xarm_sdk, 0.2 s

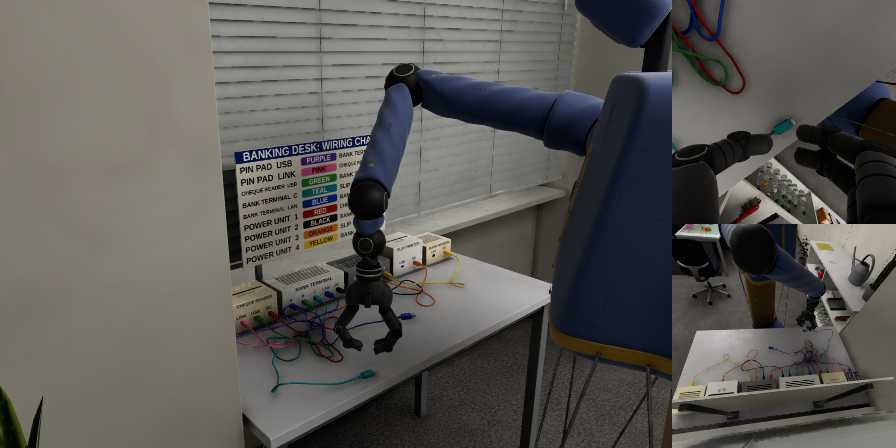R 565 53 66, -3 10 -99, -94 -35 0, 25, tips 0 -25 158, 15 23 160, -15 23 160. Camera 118 1081 721, 44 -85 -29, -89 -45 -2
arm.set_servo_cartesian([565.4, 53.2, 66.2, -179.9, 5.9, -69.3])
arm.set_gripper_position(140)
arm.move_thumb(0.0, -24.5, 158.5)
arm.move_index(15.2, 23.0, 160.4)
arm.move_middle(-15.2, 23.1, 160.2)

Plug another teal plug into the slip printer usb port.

arm.set_servo_cartesian([565.6, 53.5, 64.2, -179.9, 6.0, -51.8])
arm.move_thumb(0.0, -24.7, 158.5)
arm.move_index(15.2, 23.1, 160.3)
arm.move_middle(-15.2, 23.2, 160.1)
